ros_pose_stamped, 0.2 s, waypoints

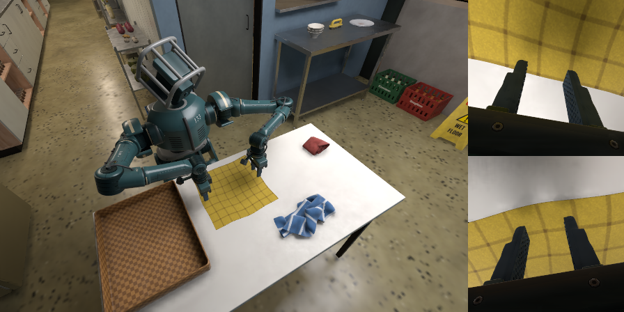R 346 -45 840, 0 -1 -100, -100 4 0, 39. L 354 237 840, 0 0 -100, -100 2 0, 41. Base. Camera 932 -181 1700, -61 32 -72, 49 87 -4
right_pose: {position: {x: 0.3457, y: -0.0446, z: 0.8400}, orientation: {x: 0.693, y: -0.721, z: 0.002, w: 0.003}}
right_gripper: {position: 0.0394}
left_pose: {position: {x: 0.3537, y: 0.2370, z: 0.8400}, orientation: {x: 0.699, y: -0.715, z: -0.001, w: 0.001}}
left_gripper: {position: 0.0405}
base: {forward: 0.0000, left: 0.0000, turn_left: 0.000}

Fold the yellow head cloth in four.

right_pose: {position: {x: 0.3435, y: -0.0439, z: 0.8160}, orientation: {x: 0.694, y: -0.720, z: 0.003, w: 0.001}}
left_pose: {position: {x: 0.3547, y: 0.2370, z: 0.8170}, orientation: {x: 0.699, y: -0.715, z: -0.004, w: -0.002}}
base: {forward: 0.0000, left: 0.0002, turn_left: 0.000}
